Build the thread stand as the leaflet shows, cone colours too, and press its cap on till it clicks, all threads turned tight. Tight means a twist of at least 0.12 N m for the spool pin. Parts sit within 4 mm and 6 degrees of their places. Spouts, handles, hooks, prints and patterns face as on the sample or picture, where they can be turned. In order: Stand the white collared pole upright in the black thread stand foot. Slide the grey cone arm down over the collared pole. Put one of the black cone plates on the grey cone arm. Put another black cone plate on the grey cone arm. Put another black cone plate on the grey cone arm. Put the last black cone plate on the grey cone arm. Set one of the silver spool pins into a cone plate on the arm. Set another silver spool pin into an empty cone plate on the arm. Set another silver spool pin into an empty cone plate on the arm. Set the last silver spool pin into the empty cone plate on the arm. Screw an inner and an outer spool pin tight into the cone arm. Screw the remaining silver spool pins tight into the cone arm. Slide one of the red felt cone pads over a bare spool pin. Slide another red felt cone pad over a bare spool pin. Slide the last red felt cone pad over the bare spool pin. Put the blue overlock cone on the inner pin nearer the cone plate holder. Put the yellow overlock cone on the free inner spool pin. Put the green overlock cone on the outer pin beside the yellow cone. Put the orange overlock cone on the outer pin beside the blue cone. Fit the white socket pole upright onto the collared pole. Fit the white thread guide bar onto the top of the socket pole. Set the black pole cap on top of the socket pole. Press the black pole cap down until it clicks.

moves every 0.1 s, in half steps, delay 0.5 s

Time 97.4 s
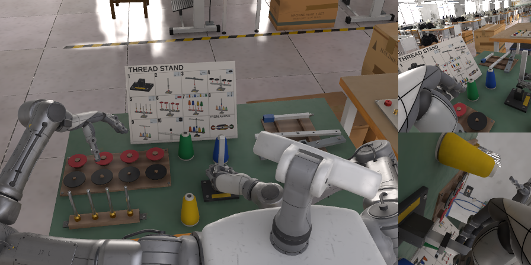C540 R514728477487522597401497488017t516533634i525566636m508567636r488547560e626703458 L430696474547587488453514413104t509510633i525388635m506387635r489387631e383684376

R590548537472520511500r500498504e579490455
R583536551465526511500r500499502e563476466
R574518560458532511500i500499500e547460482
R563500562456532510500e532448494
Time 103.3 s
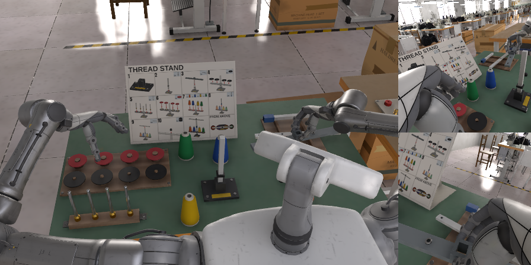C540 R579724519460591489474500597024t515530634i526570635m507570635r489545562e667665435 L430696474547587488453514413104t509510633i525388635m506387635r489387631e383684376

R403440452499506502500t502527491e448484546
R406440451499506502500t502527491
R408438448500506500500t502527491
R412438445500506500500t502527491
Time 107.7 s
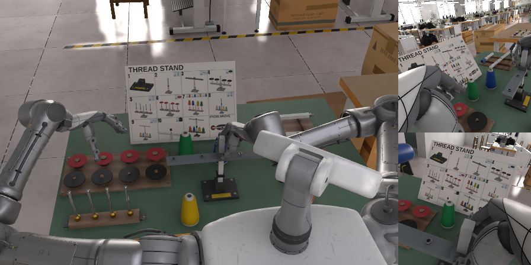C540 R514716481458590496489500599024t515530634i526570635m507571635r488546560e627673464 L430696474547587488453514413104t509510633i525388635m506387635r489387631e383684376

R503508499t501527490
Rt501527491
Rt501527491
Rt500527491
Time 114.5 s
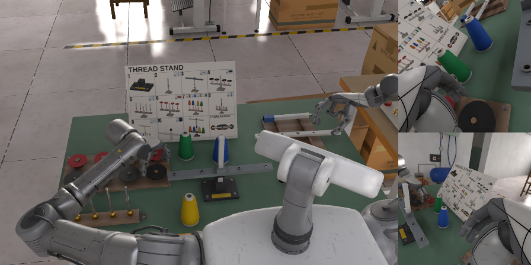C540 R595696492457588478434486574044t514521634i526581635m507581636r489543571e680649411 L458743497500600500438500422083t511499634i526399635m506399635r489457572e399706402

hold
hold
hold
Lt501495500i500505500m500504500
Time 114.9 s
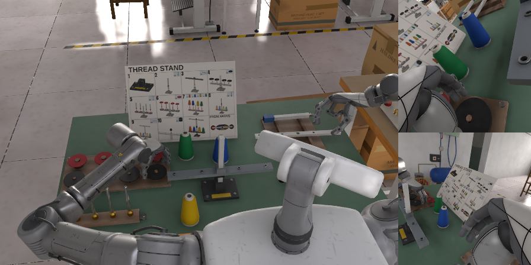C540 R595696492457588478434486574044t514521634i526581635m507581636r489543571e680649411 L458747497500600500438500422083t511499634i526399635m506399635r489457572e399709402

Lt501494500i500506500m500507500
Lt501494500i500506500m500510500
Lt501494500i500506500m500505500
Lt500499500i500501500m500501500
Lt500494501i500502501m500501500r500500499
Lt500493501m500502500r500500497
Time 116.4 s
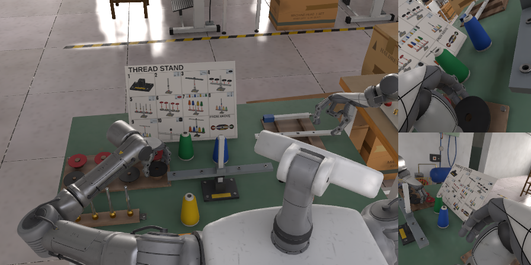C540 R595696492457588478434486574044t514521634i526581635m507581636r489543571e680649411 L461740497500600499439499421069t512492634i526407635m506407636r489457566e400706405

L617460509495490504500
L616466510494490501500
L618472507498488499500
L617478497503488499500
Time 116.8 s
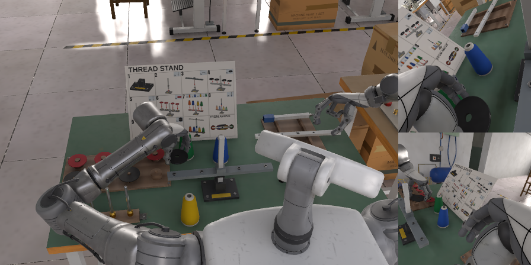C540 R595696492457588478434486574044t514521634i526581635m507581636r489543571e680649411 L483728498496600493444493417069t512492634i526407635m506407635r489456564e411703421

L616482480507488497500
L613482462508486495500
L609486450509486496500
L603494444509488496500
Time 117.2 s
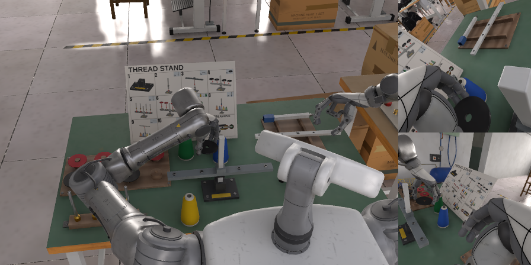C540 R595696492457588478434486574044t514521634i526581635m507581636r489543571e680649411 L509721501495599489451488413069t512492634i526407635m506407635r489455564e429699438

L590510445509488496500
L571530454507492497500
L542542470504496498500
L518544485501498498500
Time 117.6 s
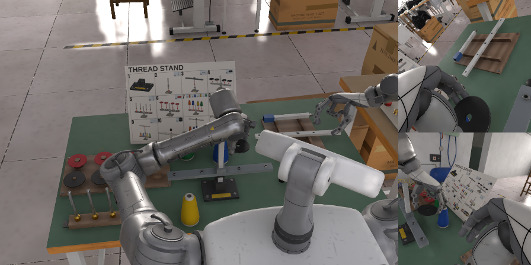C540 R595696492457588478434486574044t514521634i526581635m507581636r489543571e680649411 L534718494498600494460494408069t512492634i526407635m506407635r489455564e447700446

L503534495e499514494
Le497504498
L497504498
hold
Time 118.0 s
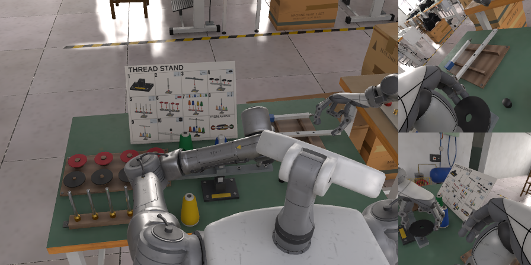C540 R595696492457587478434486574044t514521634i526581635m507581636r489543571e680649411 L550723485500600499466499406069t512492634i526407635m506407635r489455564e459706447

L498498499
hold
hold
hold
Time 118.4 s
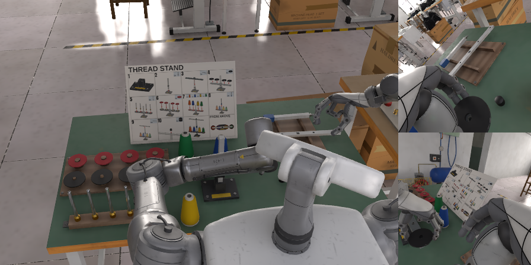C540 R595696492457588478434486574044t514521634i526581635m507581636r489543571e680649411 L550728485500600499467499406069t512492634i526407635m506407635r489455564e459708446

L497500501
L496500502498500499500
L497504501
L498506499
L498506499
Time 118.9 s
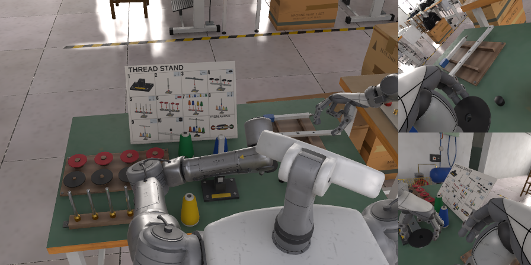C540 R595696492457588478434486574044t514521634i526581635m507581636r489543571e680649411 L550728485500600499467499406069t512492634i526407635m506407635r489455564e459708446

L498506499
hold
L498500496t500493500i499503500m501502500
hold
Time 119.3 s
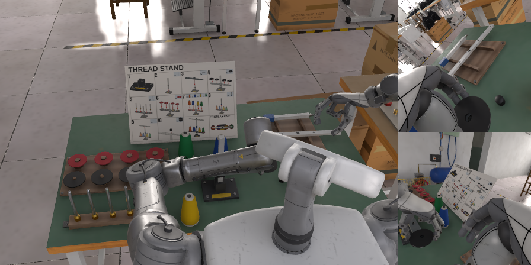C540 R595696492457588478434486574044t514521634i526581635m507581636r489543571e680649411 L550729485501600498467498406069t512492634i526407635m506407635r489455564e459709446

hold
hold
Lt500497500i500501500m500501500
Lt500501500i501500500m499500500
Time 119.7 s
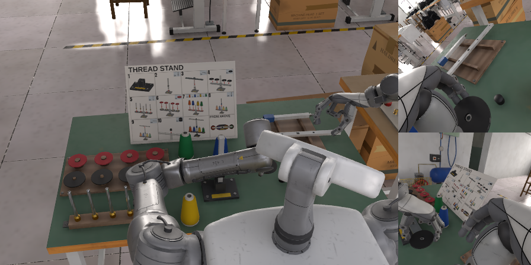C540 R595696492457588478434486574044t514521634i526581635m507581636r489543571e680649411 L550730486501600498467498406069t512492634i526407635m507407635r489455564e459709445

Li500499500m500499500
hold
Lt500501500i499499500m500499500
Li500498500m500498500
Lt499505500i500495500m500495500
Li500494500m500494500r500501504
Lm500496500r500501505
Lr500501505
L498484499r500501504
L496462500
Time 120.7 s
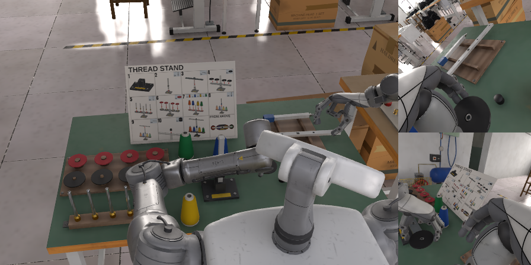C540 R595696492457588478434486574044t514521634i526581635m507581636r489543571e680649411 L550730485500600498467498406074t511494634i526405635m507404635r489455564e458709445

L477448514500512500500
L446448535499530497500
L416458549499544497500
L396474551500550496500
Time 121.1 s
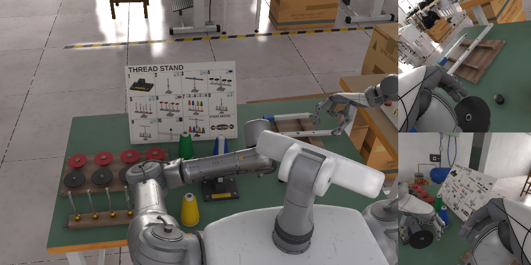C540 R595696492457588478434486574044t514521634i526581635m507581636r489543571e680649411 L550730485500600498467498406083t511499634i525399635m507400635r489456569e459709446

L388490544500552496500
L386498533499552497500
L381502521498552499500
L380506508500548500500
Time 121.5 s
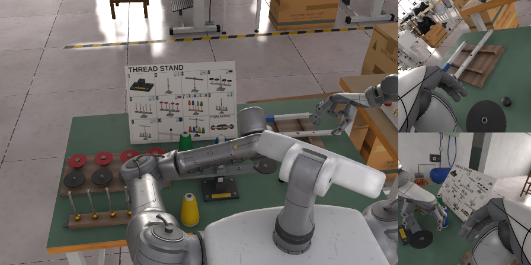C540 R595696492457587478435486574044t514521634i526581635m507581636r489543571e680649411 L543720491501600498453498412083t510499634i525399635m507400635r489457571e448702445

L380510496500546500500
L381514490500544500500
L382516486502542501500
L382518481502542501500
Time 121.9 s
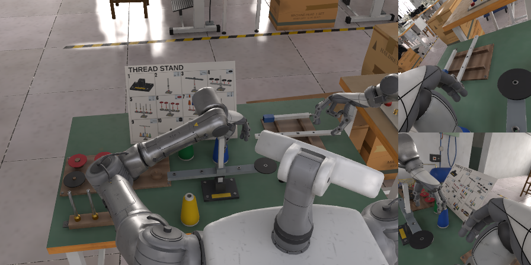C540 R595696492457588478434486574044t514521634i526581635m507581636r489543571e680649411 L519718499501600497423499436083t510499634i525399635m507400635r489457571e428697437

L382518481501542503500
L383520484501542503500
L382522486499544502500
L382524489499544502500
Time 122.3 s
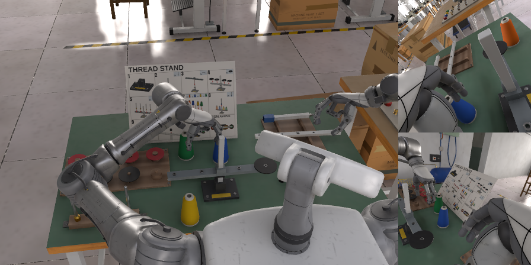C540 R595696492457588478434486574044t514521634i526581635m507581636r489543571e680649411 L493721499501600498406500466083t510499634i525399635m507400635r489457571e414695427

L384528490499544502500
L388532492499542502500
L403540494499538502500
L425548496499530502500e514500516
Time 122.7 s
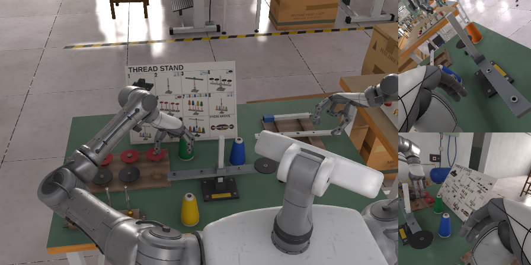C540 R595696492457588478434486574044t514521634i526581635m507581636r489543571e680649411 L468725496500600500400500497083t510499634i525399635m507400635r489457571e407694421

L453550497498520503500e510492514
L478546498e508496510
L495532497500502504500
L499516497
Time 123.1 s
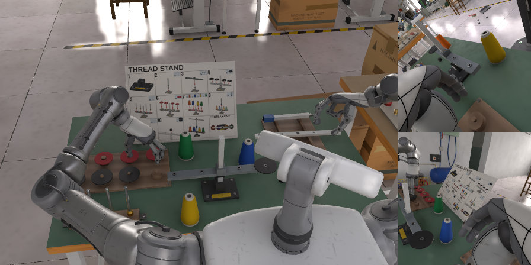C540 R595696492457588478435486574044t514521634i526581635m507581636r489543571e680649411 L444731494502600500404501528083t510499634i525399635m507400635r489457571e407693420

L501504498
hold
hold
hold
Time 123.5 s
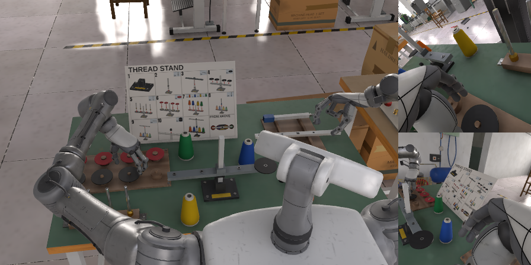C540 R595696492457588478434486574044t514521634i526581635m507581636r489543571e680649411 L435741494501600500408501539083t510499634i525399635m507400635r489457571e407693421

L499510497
L499522497
L498524499500502500500
L498518499
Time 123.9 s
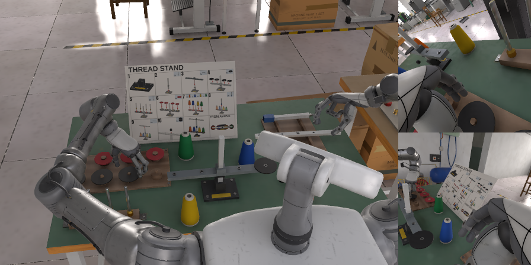C540 R595696492457588478434486574044t514521634i526581635m507581636r489543571e680649411 L435743494500600500408500539083t510499634i525399635m507400635r489457571e408693422

hold
hold
hold
Lt500498500i500504500m500504500
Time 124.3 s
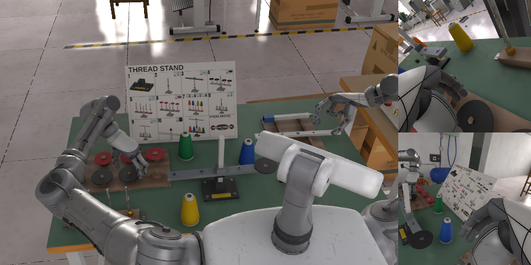C540 R595696492457588478434486574044t514521634i526581635m507581636r489543571e680649411 L435746494500600500408500539083t510499634i525399635m507400635r489457571e408695422

Lt501494500i500507500m500507500
Lt501491500i500505500m500510500
Lt501491500i500505500m500505500
Lt501497500i500505500m500504500
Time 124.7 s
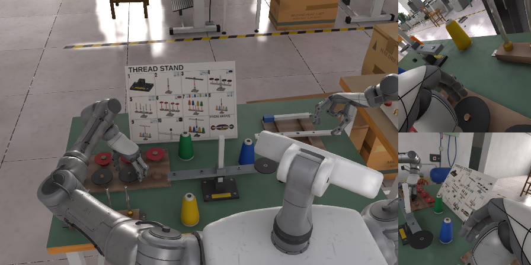C540 R595696492457588478434486574044t514521634i526581635m507581636r489543571e680649411 L435748494500600500408500540083t510499634i525399635m507400635r489457571e409696422

Lt500498500i500502500m500502500
Lt500496500i500502500m500503499r500500497
Lt500495500i500501500
L502486497t500493500i500502500m500503500r500500497
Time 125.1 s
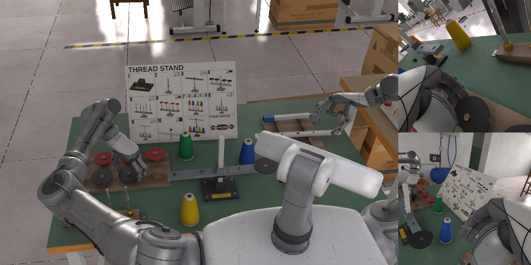C540 R595696492457588478434486574044t514521634i526581635m507581636r489543571e680649411 L435748494500600500408500540069t512492634i525406635m507407635r489457571e409696422

L508460498t500494500i500503500m500504500r500500497
L528440501t500494500r500500497
L560434506t500494500r500499497
L586440509500502500500
L600448510500504500500e532484536
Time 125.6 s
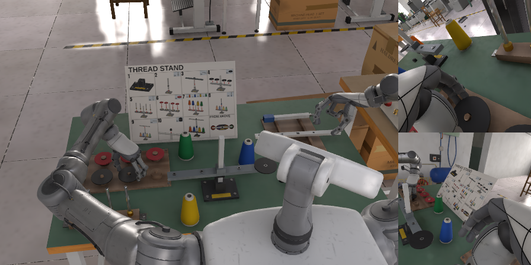C540 R595696492457588478434486574044t514521634i526581635m507581636r489543571e680649411 L435747494500600500408500540068t512492634i526407635m507408635r489457568e408695422

L607458510t500494500r500499499e537486539
L610464509501504498500e543492541
L612468508501506498500e551496543
L613472507498506499500e557494545
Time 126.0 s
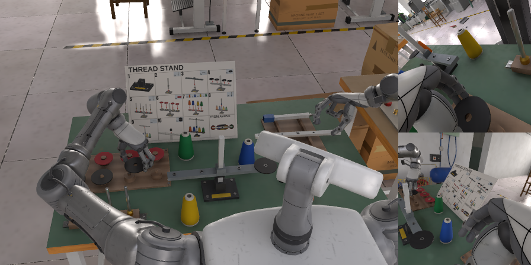C540 R595696492457588478434486574044t514521634i526581635m507581636r489543571e680649411 L447734495500600500409500541068t512492634i526407635m507408635r489456565e410691425

L613476507498506499500
L613478507501506498500
L613482504501508498500
L613488499501510498500
